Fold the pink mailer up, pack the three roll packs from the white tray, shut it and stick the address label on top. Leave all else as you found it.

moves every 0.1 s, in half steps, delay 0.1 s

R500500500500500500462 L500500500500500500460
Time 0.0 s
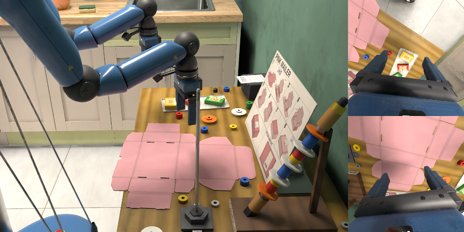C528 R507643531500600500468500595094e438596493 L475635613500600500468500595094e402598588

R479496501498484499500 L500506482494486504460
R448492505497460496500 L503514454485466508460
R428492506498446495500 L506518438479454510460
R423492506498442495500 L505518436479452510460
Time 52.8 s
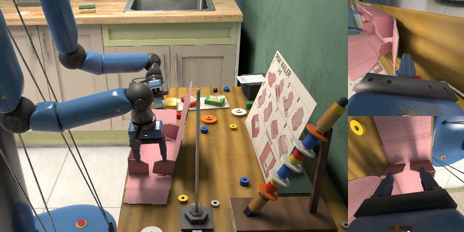C528 R480665506510598517401508507069e395614486 L484674585515565426505574567000e406614596

hold
L502500501
L501498498
L501482480506500501500
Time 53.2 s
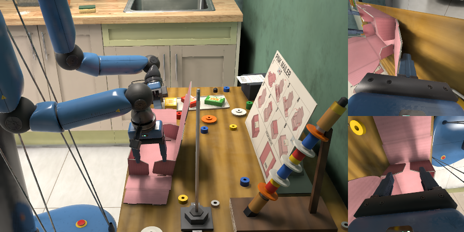C528 R480665506509598517401508507069e395614486 L484674584515565426505574567000e405614596

R499512502500500504496 L501464462513502500500
R496512503499502506500 L498456454521502499500
R495514502500504509492 L498458454524500496500
R495514502502502510500 L497464452529500496500
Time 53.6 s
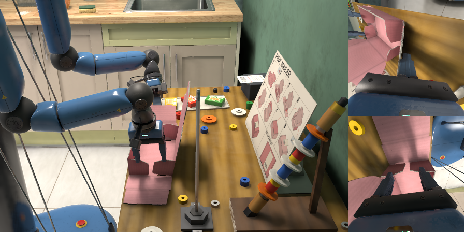C528 R479666506507598517400506508061e396614486 L484666576515574434506566575000e398615592

R493514501502500510500 L496470449530500497500
R496514500501500507500 L498476445532500498500
L497486447532500498534
L500502460526500497500
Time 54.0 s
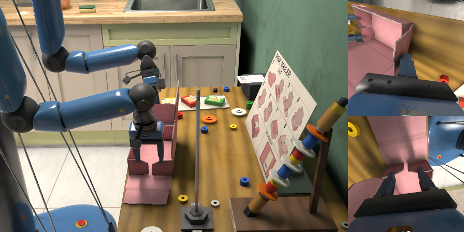C528 R478666506503598517400502508060e398614486 L483660565517587454507545589000e394615593

L501518476521500497540
L501530489521500497539
L501534494523500498500
L499530488527500500500
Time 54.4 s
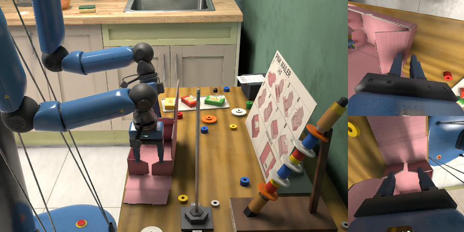C528 R478666506503598517400502508060e398614486 L483664561519594471508528596039e394615593

L500528482531502500500
L500534482532502507500
L499538488530500511500
L500542491531500509500
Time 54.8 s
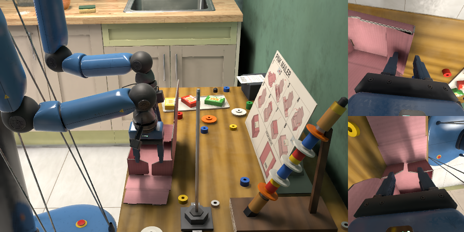C528 R478666506503598518400502508060e398614486 L482669558517598493508506599042e400615591

L501542494530500504486
L502530501520500505500
L501516507508500511470
L503506513
